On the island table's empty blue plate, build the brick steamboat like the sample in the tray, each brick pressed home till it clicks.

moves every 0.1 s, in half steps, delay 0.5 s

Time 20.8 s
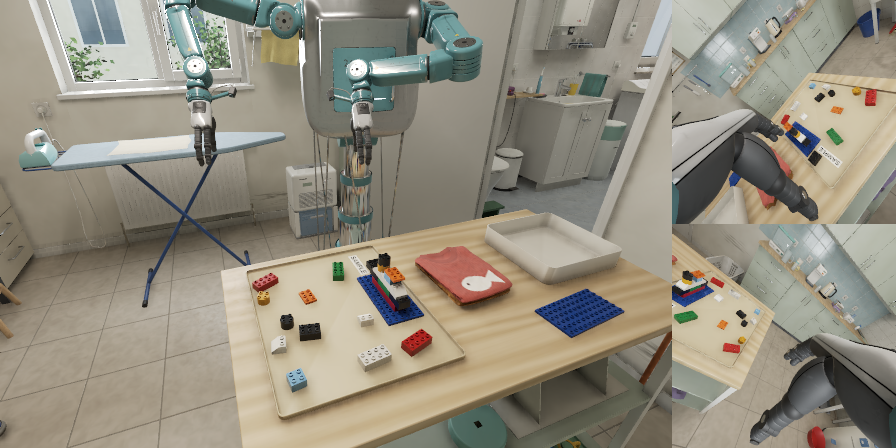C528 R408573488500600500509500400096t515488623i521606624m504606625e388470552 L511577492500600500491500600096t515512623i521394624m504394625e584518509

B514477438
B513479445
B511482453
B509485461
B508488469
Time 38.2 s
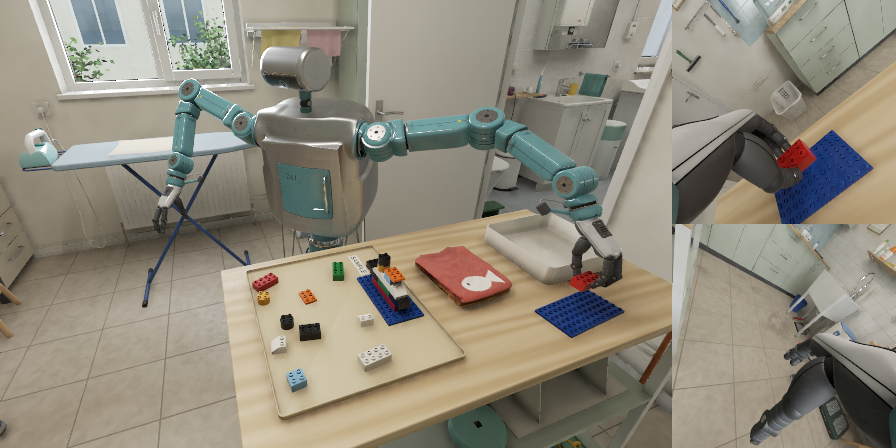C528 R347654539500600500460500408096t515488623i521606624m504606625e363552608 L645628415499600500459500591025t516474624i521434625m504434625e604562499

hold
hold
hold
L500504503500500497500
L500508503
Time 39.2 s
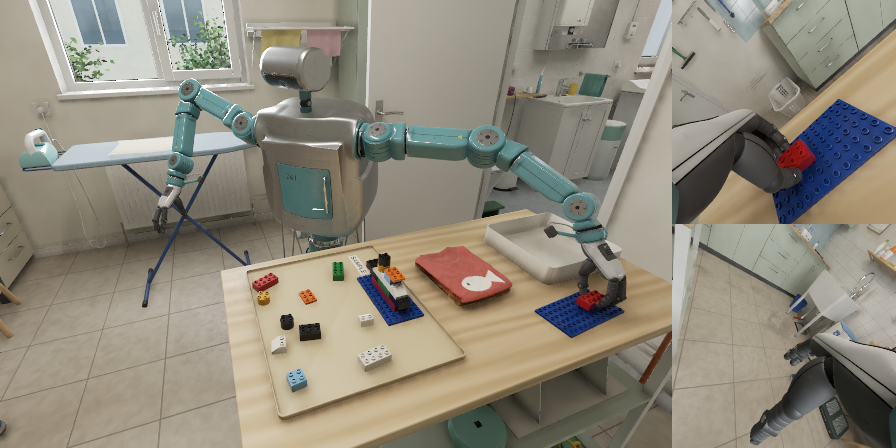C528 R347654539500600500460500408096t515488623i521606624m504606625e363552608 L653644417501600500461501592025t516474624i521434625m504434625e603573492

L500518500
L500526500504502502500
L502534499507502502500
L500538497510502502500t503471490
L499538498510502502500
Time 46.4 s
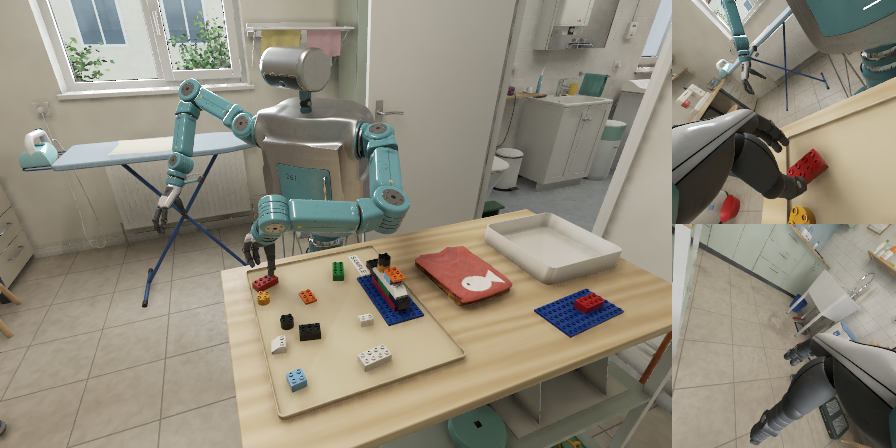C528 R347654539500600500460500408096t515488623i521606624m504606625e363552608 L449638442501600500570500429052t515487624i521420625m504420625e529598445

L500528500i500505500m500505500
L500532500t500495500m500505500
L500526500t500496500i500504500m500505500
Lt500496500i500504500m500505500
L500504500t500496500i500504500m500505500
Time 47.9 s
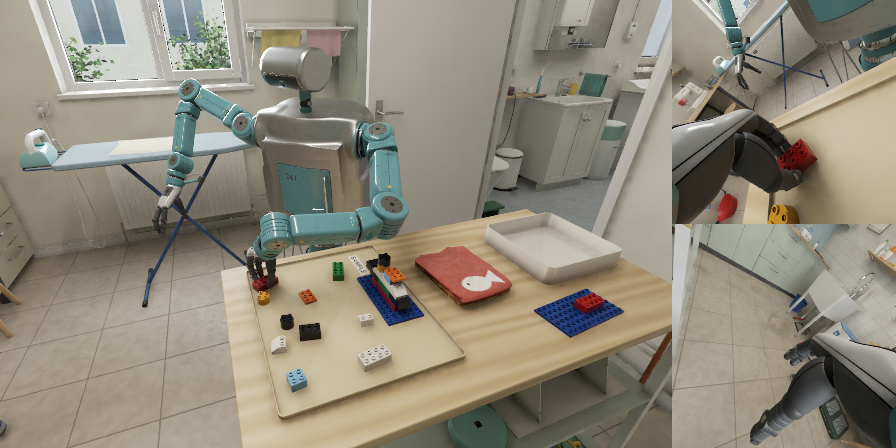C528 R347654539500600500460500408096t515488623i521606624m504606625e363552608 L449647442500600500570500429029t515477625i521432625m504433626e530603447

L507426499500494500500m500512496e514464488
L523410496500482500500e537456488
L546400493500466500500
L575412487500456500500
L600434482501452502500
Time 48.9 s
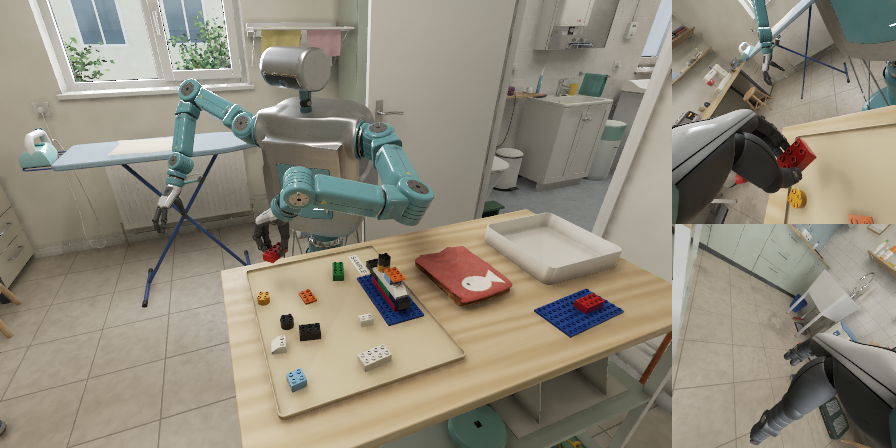C528 R347655539500600500460500408096t515488623i521606624m504606625e363552608 L461621440500600499587500450025t516474624i520433625m503434625e543592444

L630500478500450500500
L630500478502450499500
L629500476502450499500
L629500476502450499500
L628500479499450498500
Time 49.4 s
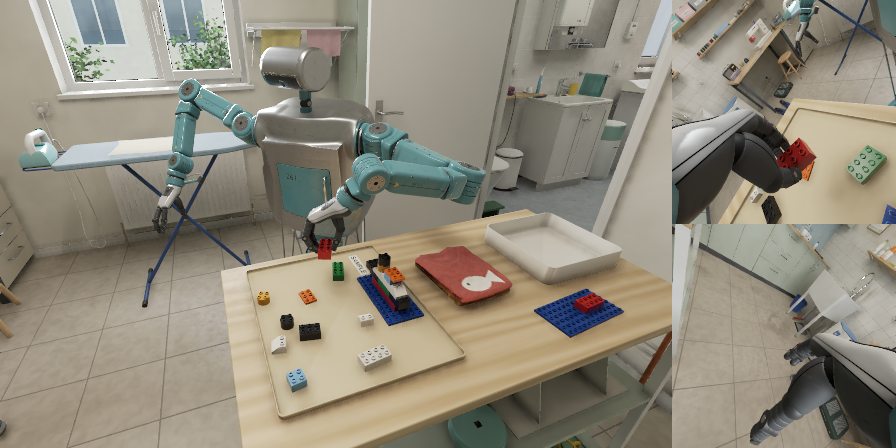C528 R347654539500600500460500408096t515488623i521606624m504606625e363552608 L494617435500600500600500494025t516474624i520433625m503434625e578585458

L628500479499450498500e530452589
L630500478500450500500t501472490e521462581
L630500478500450500500e514470569
L630502478500450497500
L628500479500450497500
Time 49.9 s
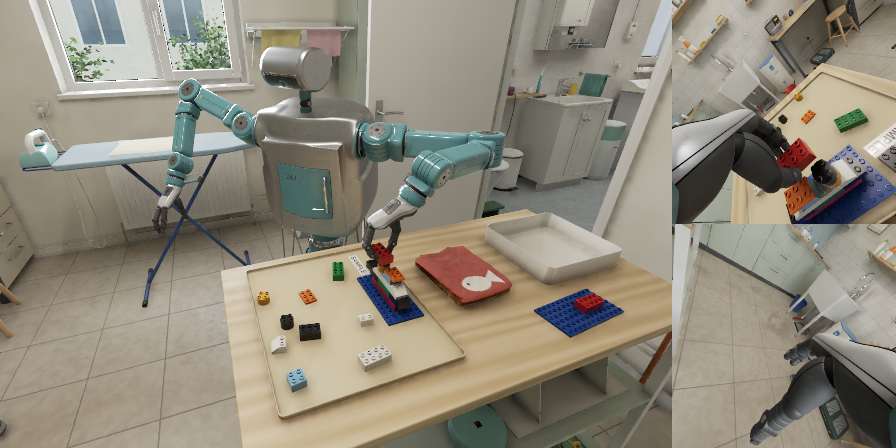C528 R347654539500600500460500408096t515488623i521606624m504606625e363552608 L528617429500600500592500539025t516474624i520433625m503434625e600572485

L628500479500448500500
L628500479500448500500
L628500479499450498500
L628502479500450497500
L627500477502450499500
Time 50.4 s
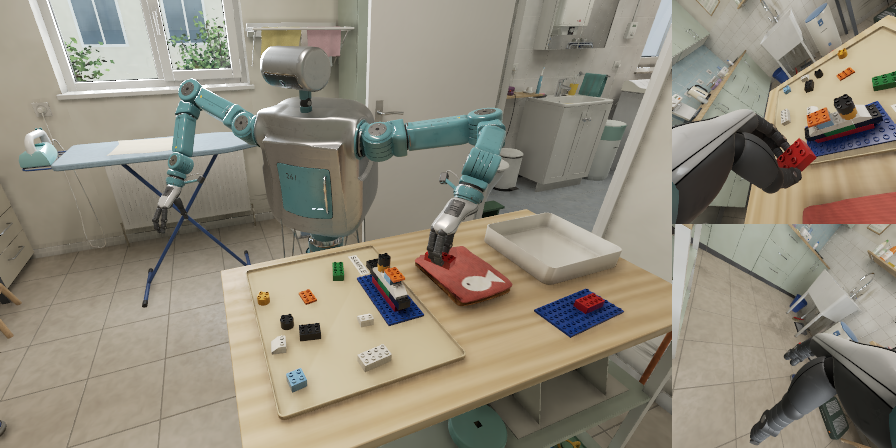C528 R347654539500600500460500408096t515488623i521606624m504606625e363552608 L563617423500600500565500576025t515474624i520433625m503434625e605562505

L629502476500450500500
L627506477499450498500
L625518479500450497500
L620536478500450497500
L601558481499452498500
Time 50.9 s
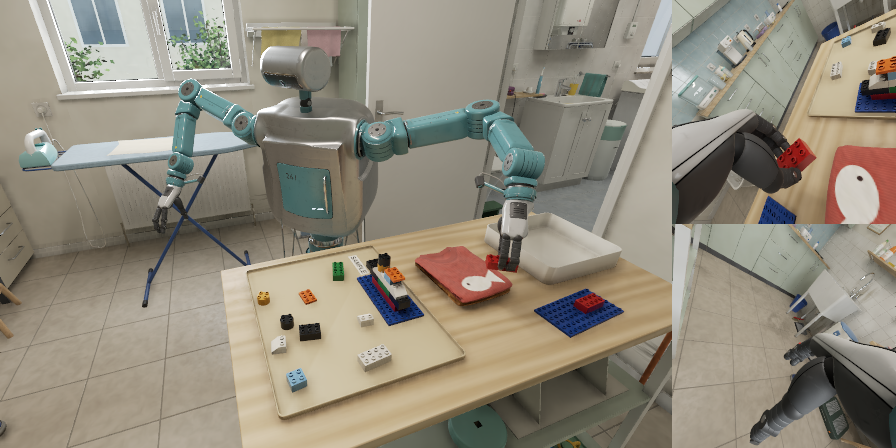C528 R347654539500600500460500408096t515488623i521606624m504606625e363552608 L597617417500600500523500597025t515474624i520433625m503434625e605558511

L574578485499458498500
L545584491499470498500
L520580493500484500500
L507566496
L502550499
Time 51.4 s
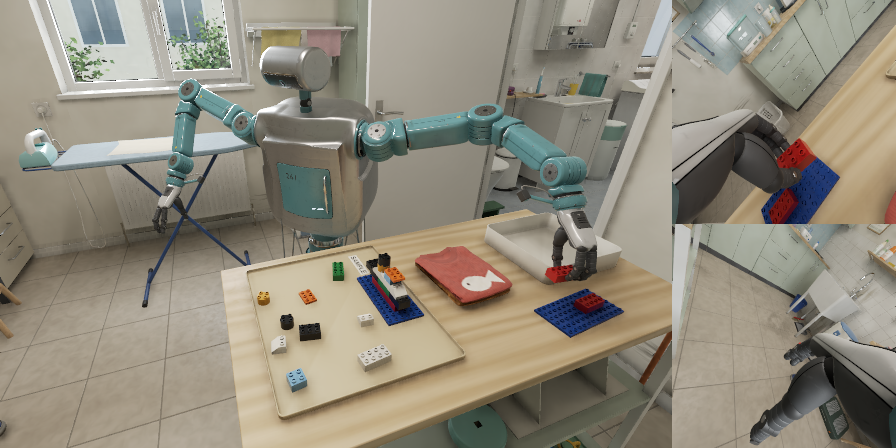C528 R347654539500600500460500408096t515488623i521606624m504606625e363552608 L629622412500600500478500598025t515474624i520433625m503434625e604560504

L500530500
L497514500t500473490
hold
hold
L500500500
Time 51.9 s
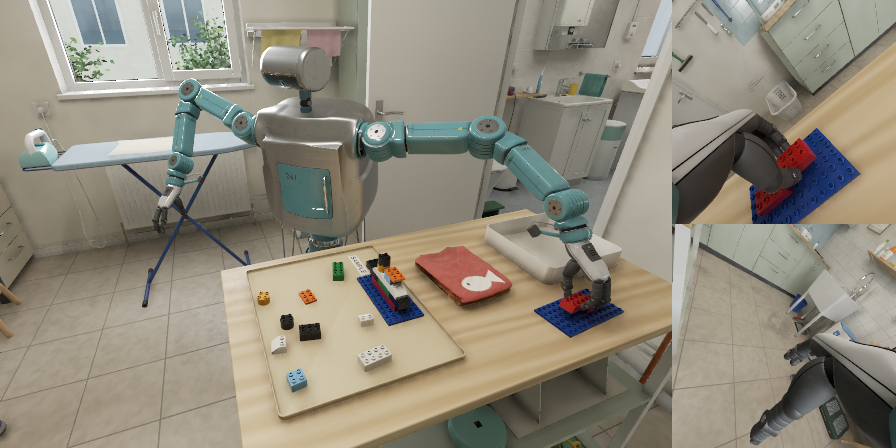C528 R347654539500600500460500408096t515488623i521606624m504606625e363552608 L638641410499600500460500592025t515474624i520433625m503434625e603567495

hold
L500504503499498496500
L501508504499498493500
L501508504
L501506502t503472491m501512495
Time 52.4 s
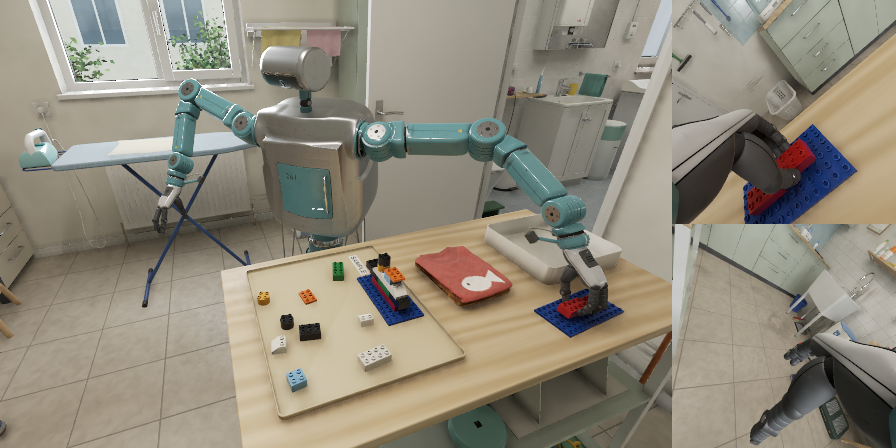C528 R347654539500600500460500408096t515488623i521606624m504606625e363552608 L638644410500600500460500592025t514474624i520434625m503433626e603568494

L500506500
L500506500
L500512500
L500516500
L499524498504500502500
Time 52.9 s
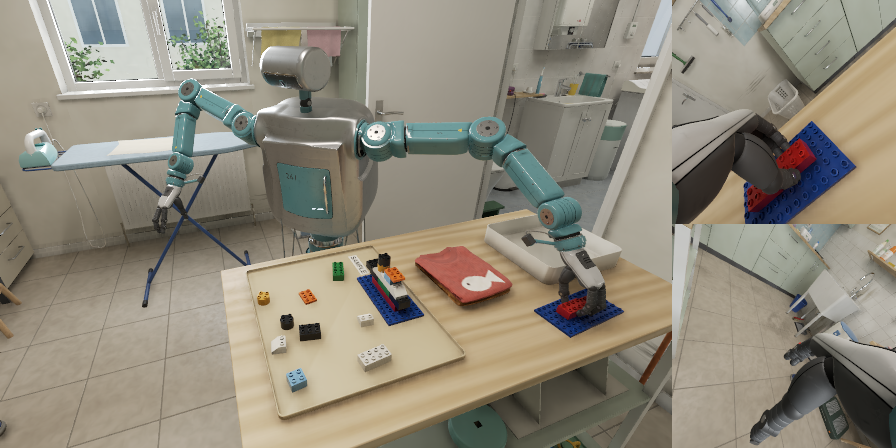C528 R347654539500600500460500408096t515488623i521606624m504606625e363552608 L638645411503600500460501592025t513474624i520434625m503433626e603567494

L500532497507500502500
L500538497510502502500t504471490m501510497
L500540497510502502500
L498536501503502500500
L497536503497500497500
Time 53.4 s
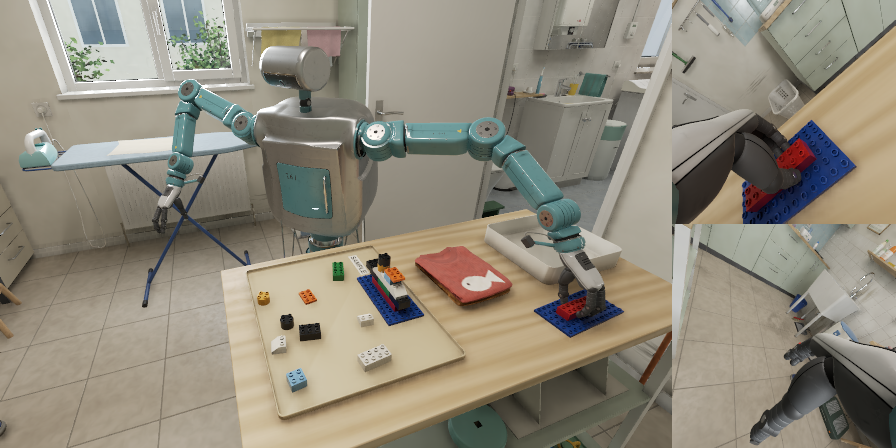C528 R347655539500600500460500408096t515488623i521606624m504606625e363552608 L638646411503600499459502591025t514474624i520434624m504434625e603568493

L497536503495500497500
L497534503495502497500
L497520503500502500500
L498504501505502503500
L500500500
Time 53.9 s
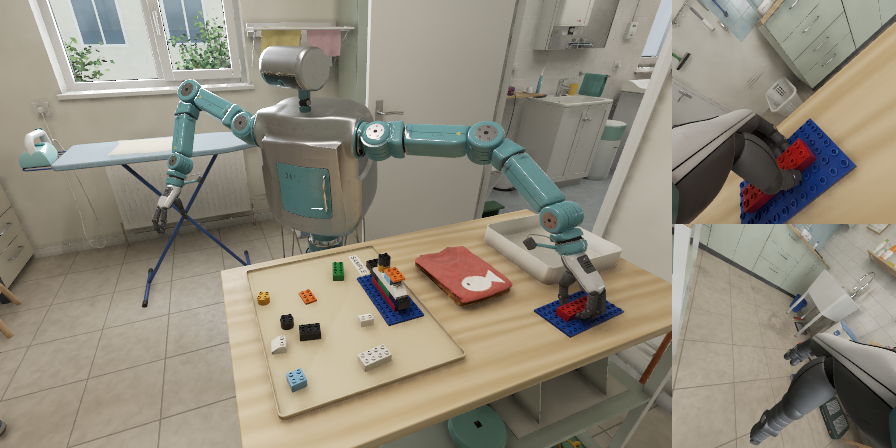C528 R347655539500600500460500408096t515488623i521606624m504606625e363552608 L639647411502600501459500591025t514476624i520435624m504435625e602570491

hold
hold
hold
hold
hold
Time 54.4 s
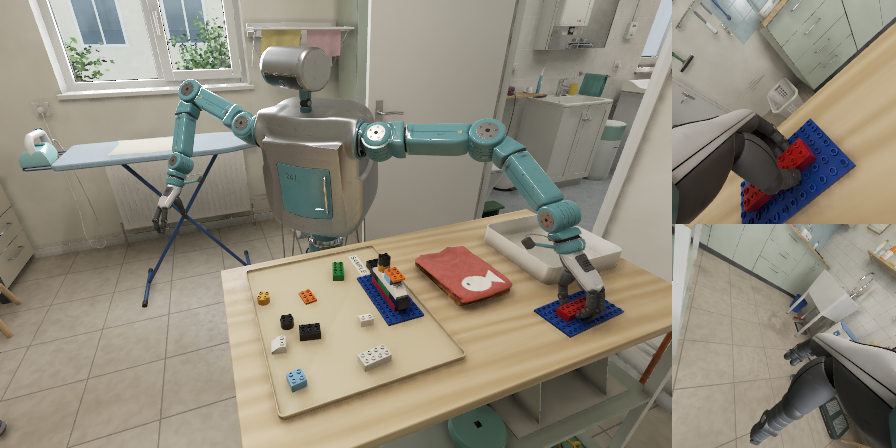C528 R347655539500600500460500408096t515488623i521606624m504606625e363552608 L639647411502600501460500591025t514475624i520434624m504434625e603568493

Lt502485496i500508498m500505498
L500500500497500500500t500501500i500501500m500501500
Li500499500m500499500
L497500500500500500500t500501500i500498500m500498500
L499500498t500501500i500498500m500498500
Lt500502500i500497500m500497500
Lt500508500i500491500m500491500
Lt501509500i500489501m500489500
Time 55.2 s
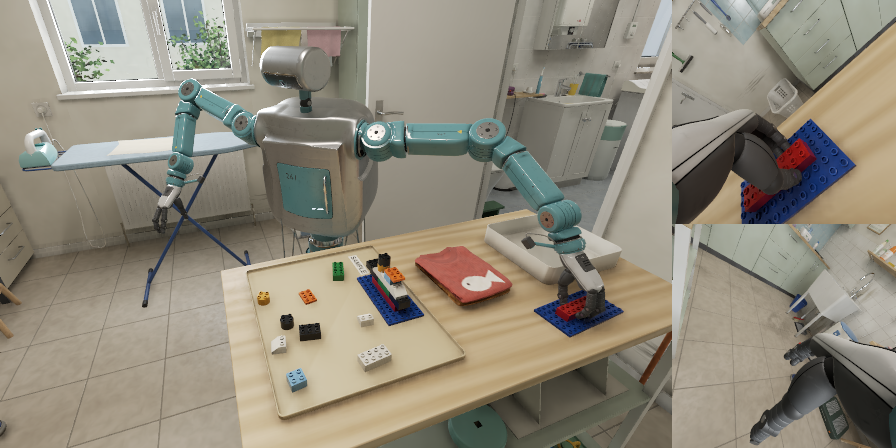C528 R347654539500600500460500408096t515488623i521606624m504606625e363552608 L639647411503600500460501592027t514476624i520434625m504433626e603568493

hold
hold
L500480500i501499500
L497458500
L487434500
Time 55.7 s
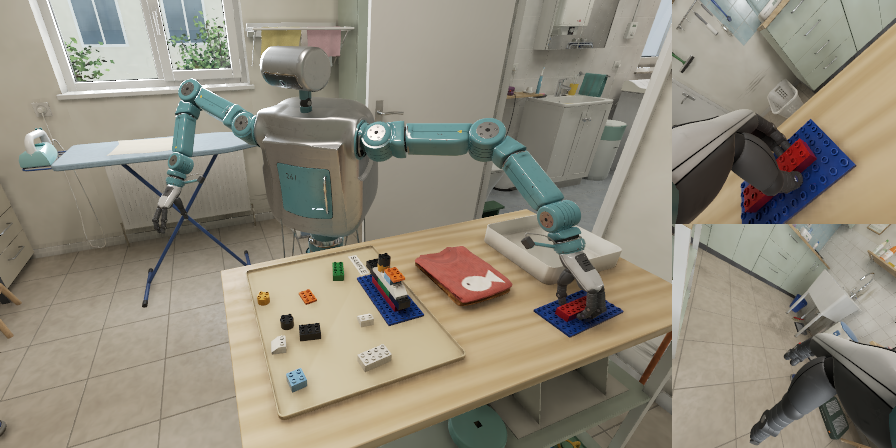C528 R347654539500600500460500408096t515488623i521606624m504606625e363552608 L638647411503600500460501592036t514480624i520429625m504428626e603568493

L470422499500502500500
L438422494500504500500
L407434492501506502500
L383456488501506502500e496468517
L372478487501506502500
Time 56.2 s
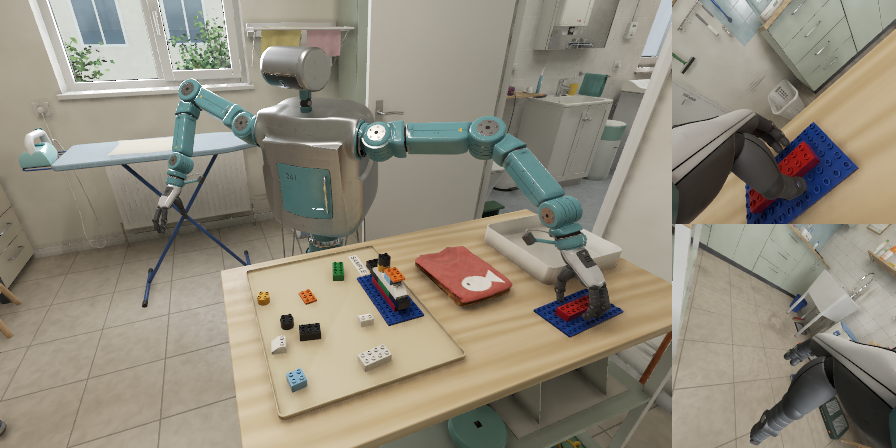C528 R347654539500600500460500408096t515488623i521606624m504606625e363552608 L638643411503600499460502592051t515487624i521420626m504420626e603566495

L368492488500506503500
L368500488500508503500
L366502486500508503500
L366502486501506502500
L368500488501506502500
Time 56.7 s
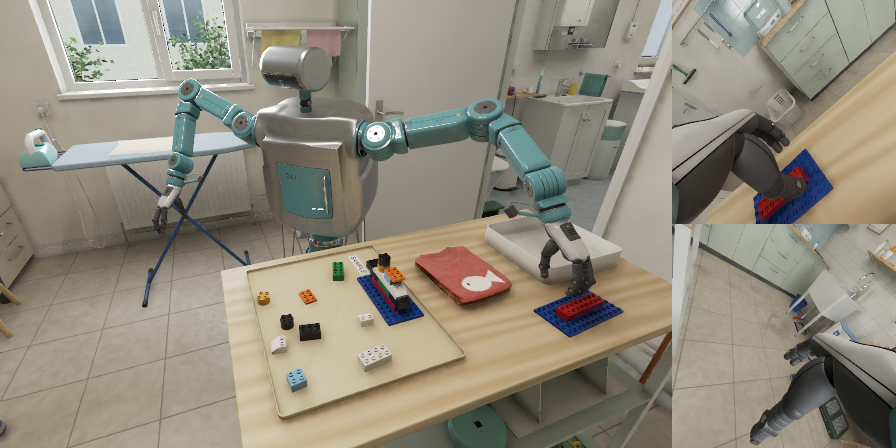C528 R347654539500600500460500408096t515488623i521606624m504606625e363552608 L619625409503600500463501593052t515487624i521420626m504420626e603556501

L368500488500508500500
L368500488498508501500
L368502488500506503500
L369502487501506502500
L368500485501508502500e438604413
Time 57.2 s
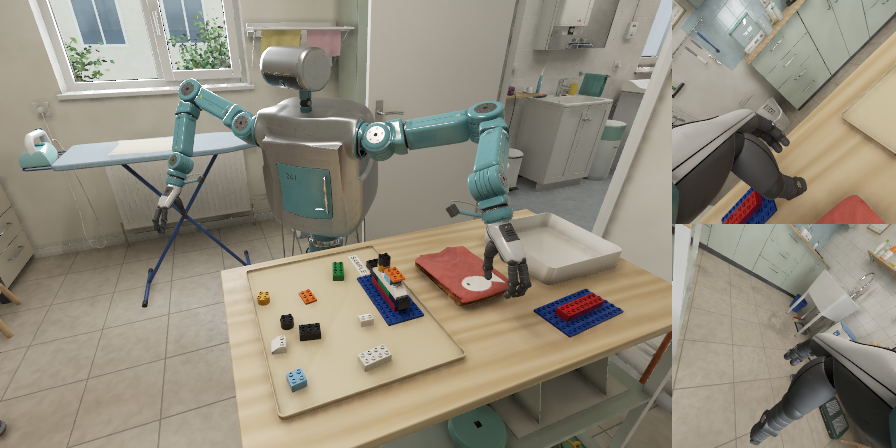C528 R347654539500600500460500408096t515488623i521606624m504606625e363552608 L584624406502600500469501595052t515487624i521420626m504420626e602558495

L366500486500508500500e424588415
L366500489500506500500
L368502488500506500500
L366502486501508502500
L366506486501508502500
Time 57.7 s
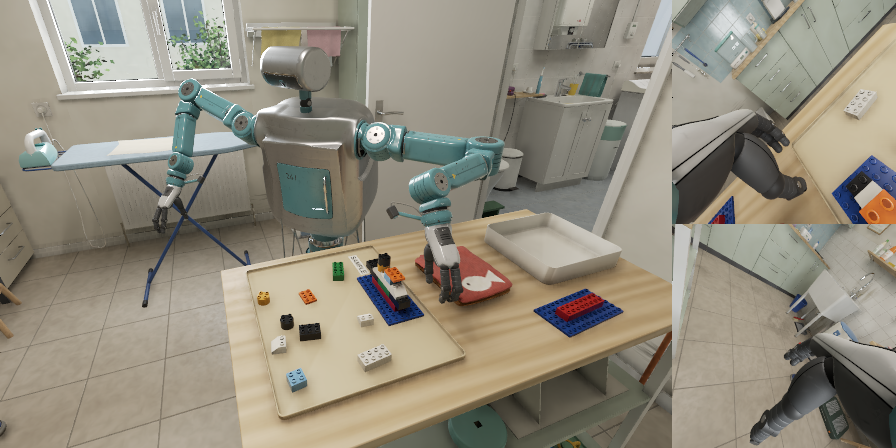C528 R347654539500600500460500408096t515488623i521606624m504606625e363552608 L549624402501600500475501597052t515487624i521420626m504420626e596578478

L370512488500506500500
L383526491500506500500
L400540492498506501500e421518480
L430554494498504501500
L458560496
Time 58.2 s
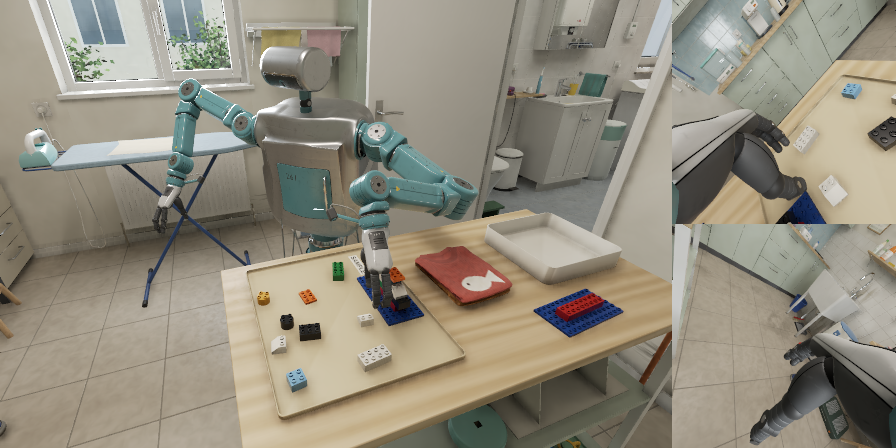C528 R347654539500600500460500408096t515488623i521606624m504606625e363552608 L514624399500600500481500598052t515487624i521420626m504420626e571597457

L482554500
L494540499
L500522500
hold
hold
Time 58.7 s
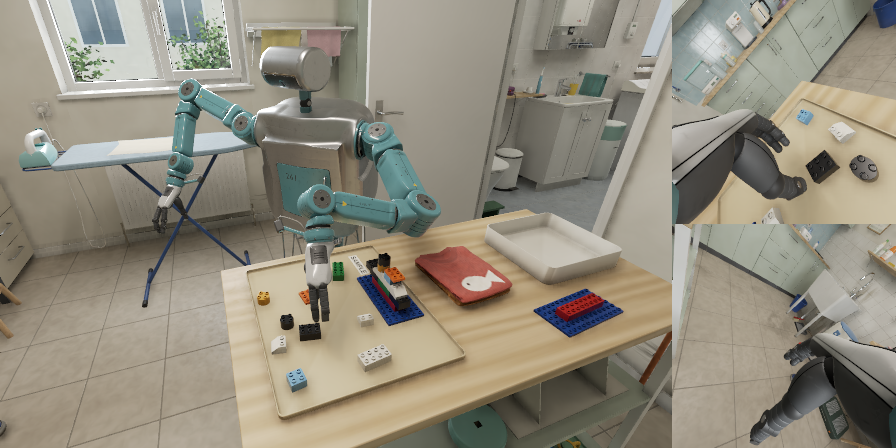C528 R347654539500600500460500408096t515488623i521606624m504606625e363552608 L486632396500600500485500599052t515487624i521420626m504420626e548603449

hold
L500516500t500494501i500505500m500506500
L500532500
L500536500t500495500i500505500m500506500
L500528500t500495500i500506500m500506500
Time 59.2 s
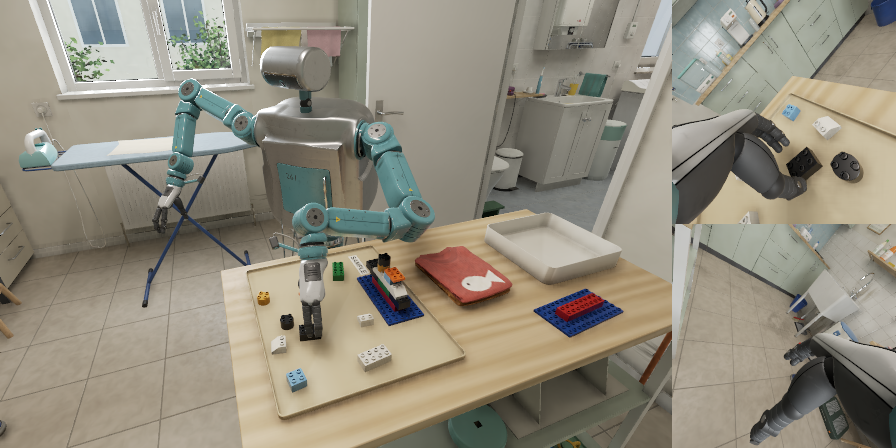C528 R347654539500600500460500408096t515488623i521606624m504606625e363552608 L484641396500600500486500599052t515487624i521420626m504420626e546607450

L500516500t500495500i500506500m500506500
Li500506500m500506500
Lt500495500i500506500m500506500
Lt500495500i500506500m500506500
Lt500499500i500506500m500501500
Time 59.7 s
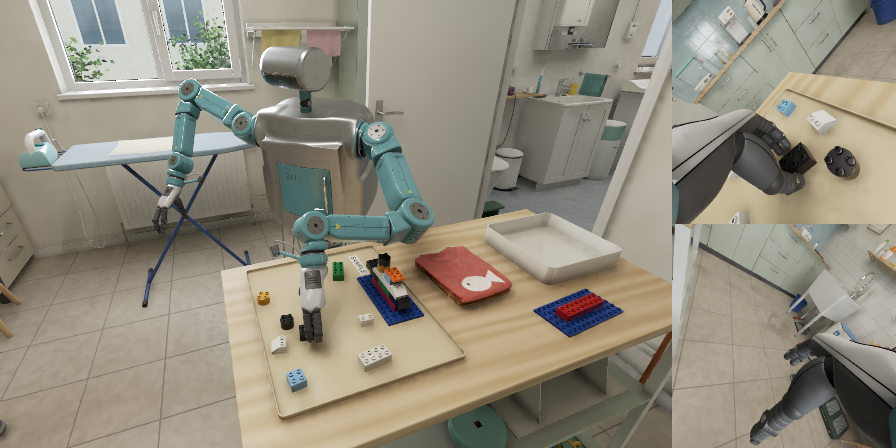C528 R347654539500600500460500408096t515488623i521606624m504606625e363552608 L484647396500600500486500599040t515481625i521426626m504426626e546609452

Lt500488497i499507498m500504498
Lt501477493i499512495m500507496
Lt503468489i499517493m500510496
Lt503470490
L500490500i499519494m501511496
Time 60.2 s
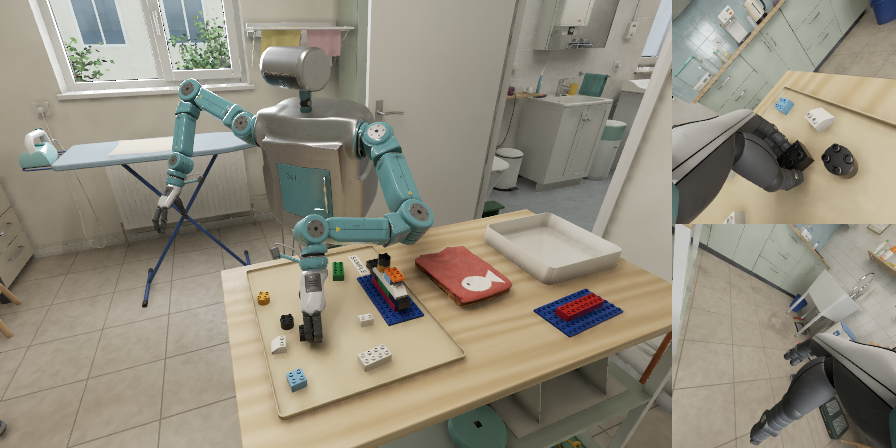C528 R347654539500600500460500408096t515488623i521606624m504606625e363552608 L484648396500600500486500599028t515477625i521434626m504434626e546610452

L500472500
L507448499
L517428502e513466487
L539418504500498500500e531460490
L570422506500496500500
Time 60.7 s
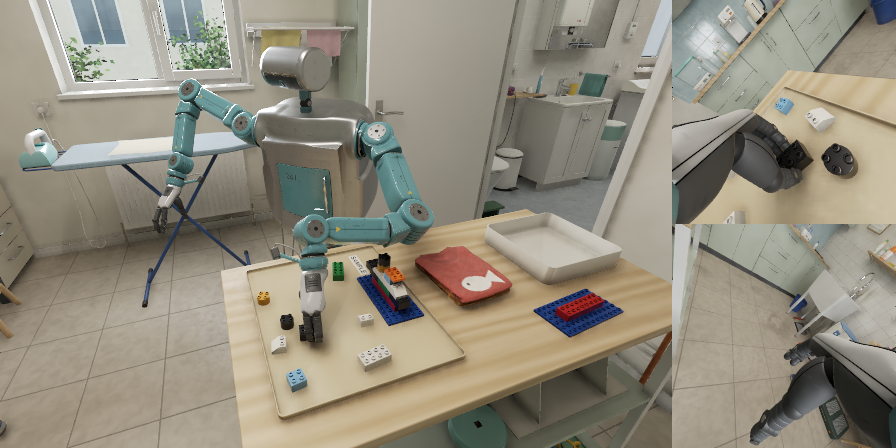C528 R347654539500600500460500408096t515488623i521606624m504606625e363552608 L484648396500600500486500599025t515475624i521434625m504434625e546610452

L600438508502494499500
L617460509502492499500
L625480510501494502500
L628494510501494502500
L631500511502492499500e605454564
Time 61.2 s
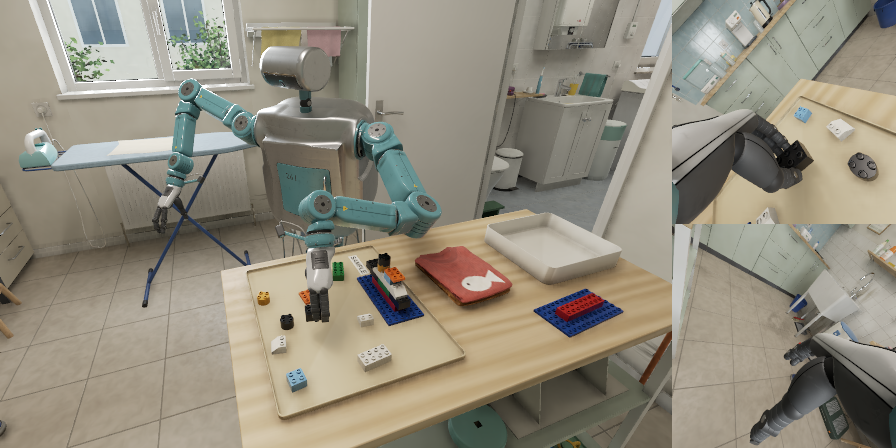C528 R347655539500600500460500408096t515488623i521606624m504606625e363552608 L490632397500600499485500599025t515475625i521435625m504434625e550604450

L630500512502492499500
L630500512500494500500
L628500510500494500500
L630500509500492500500
L631498511500492500500
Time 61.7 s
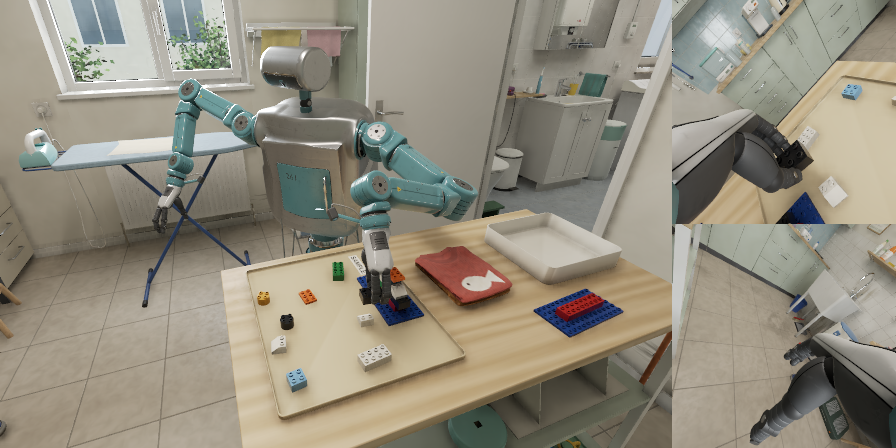C528 R347654539500600500460500408096t515488623i521606624m504606625e363552608 L521624399499600500479500598025t515475625i521435625m504434625e574597459

L631498511500494500500
L631498511500494500500e517426561
L631500511500492500500e511444554
L631500511500492500500
L631500511499494498500
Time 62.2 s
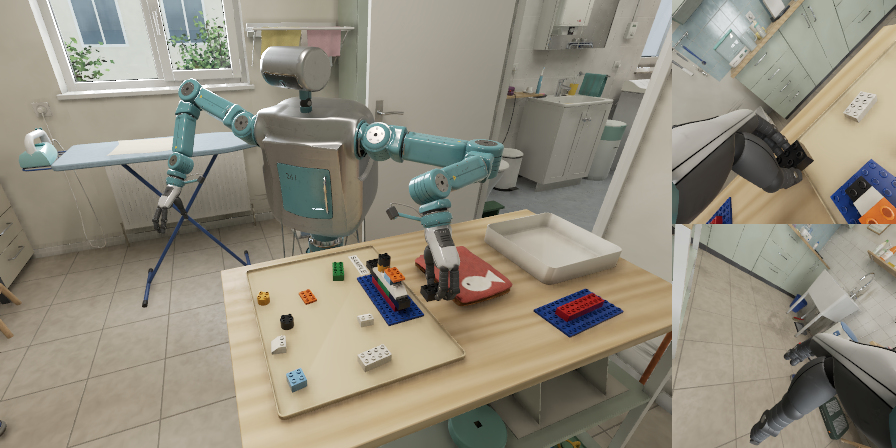C528 R347654539500600500460500408096t515488623i521606624m504606625e363552608 L556625402500600500473500596025t515475625i521435625m504434625e597577479

L628500510499494498500
L628502510500492500500
L628506510500492500500
L621516508500494497500
L609528508500496497500
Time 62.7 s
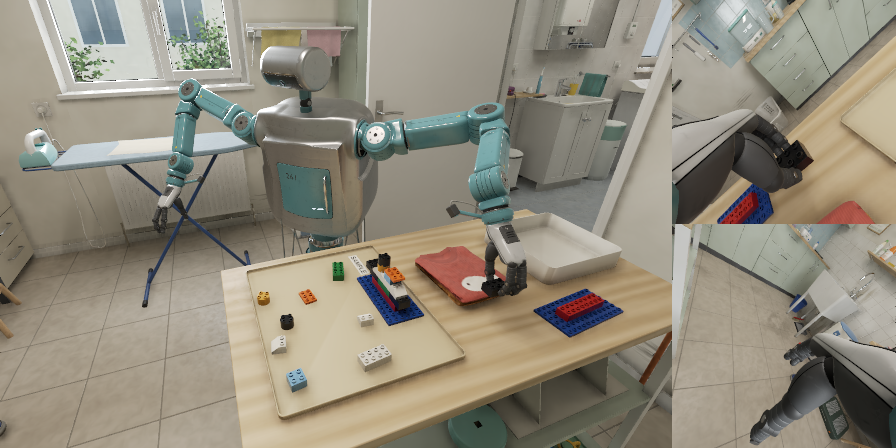C528 R347654539500600500460500408096t515488623i521606624m504606625e363552608 L590624405499600500467500594025t515475625i521435625m504434625e601557495

L583542506500496500500
L556552505
L531552503
L514544501
L503528500
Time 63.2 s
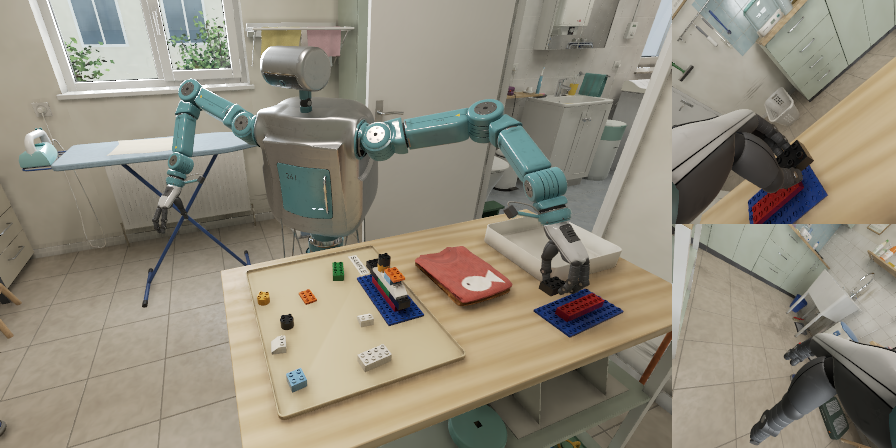C528 R347654539500600500460500408096t515488623i521606624m504606625e363552608 L623627407500600500461500592025t515475625i521435625m504434625e602556499

L500512500
hold
hold
L497506500
L498510501497502500500
